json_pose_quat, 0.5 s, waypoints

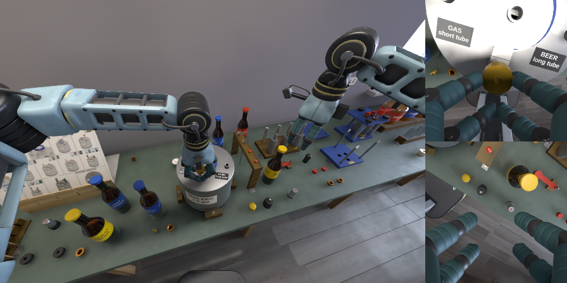R 447 -254 1071, 0 0 -100, 76 -65 0, 35, tips 18 -26 131, 19 26 131, -19 26 131, -19 -26 131. L 391 37 973, 1 0 -100, 12 -99 0, 22, tips 18 20 130, 19 -18 130, -19 -5 130, -19 5 130. Base. Head 0 45. Camera 135 -1 1370, 70 0 -71, 0 -100 0
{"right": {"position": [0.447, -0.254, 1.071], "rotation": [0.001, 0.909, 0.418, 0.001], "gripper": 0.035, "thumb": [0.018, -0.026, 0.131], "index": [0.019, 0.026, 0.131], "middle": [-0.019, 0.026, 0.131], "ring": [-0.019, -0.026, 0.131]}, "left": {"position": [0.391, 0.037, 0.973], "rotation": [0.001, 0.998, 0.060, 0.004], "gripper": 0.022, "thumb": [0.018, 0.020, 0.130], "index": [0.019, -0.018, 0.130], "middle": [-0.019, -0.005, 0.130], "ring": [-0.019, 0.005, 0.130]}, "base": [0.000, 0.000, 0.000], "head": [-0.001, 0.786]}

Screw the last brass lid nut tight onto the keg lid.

{"right": {"index": [0.019, 0.025, 0.131]}, "left": {"position": [0.391, 0.034, 0.958], "rotation": [-0.003, 0.998, 0.060, 0.004], "gripper": 0.007, "thumb": [0.018, 0.005, 0.125], "index": [0.019, 0.006, 0.120], "middle": [-0.019, 0.017, 0.117], "ring": [-0.019, -0.016, 0.116]}}
